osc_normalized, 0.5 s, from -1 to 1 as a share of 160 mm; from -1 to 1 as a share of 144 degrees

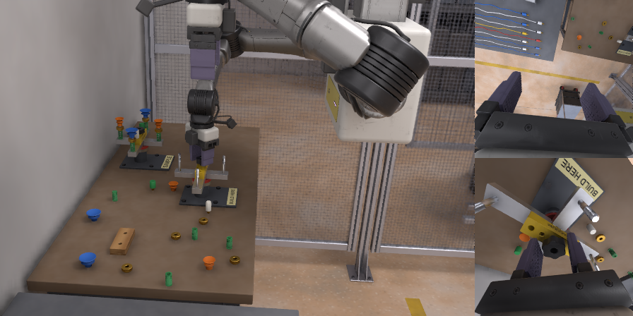R 439 -86 980, 0 0 -100, -71 70 0, 41. L 380 440 1387, 0 0 -100, 0 -100 0, 94. Base. Camera 299 1301 1592, 2 -92 -40, -100 -4 4

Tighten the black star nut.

[0.000, -0.001, 0.003, 0.000, 0.000, 0.138, 0.98, 0.000, 0.000, 0.000, 0.000, 0.000, 0.000, -1.00, 0.000, 0.000, 0.000]
